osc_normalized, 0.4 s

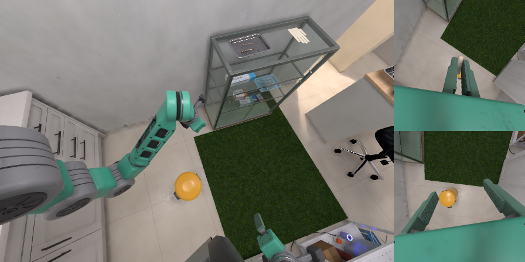R 333 -235 1119, 34 1 -94, 0 -100 -1, 104. L 393 236 1119, 35 0 -94, 0 -100 0, 10. Base. Camera 234 45 1664, 22 29 -93, 79 -61 0

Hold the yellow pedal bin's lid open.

[0.000, 0.000, 0.000, 0.000, 0.000, 0.000, -1.00, 0.000, 0.000, 0.000, 0.000, 0.000, 0.000, 0.99, -0.425, 0.287, -0.126]
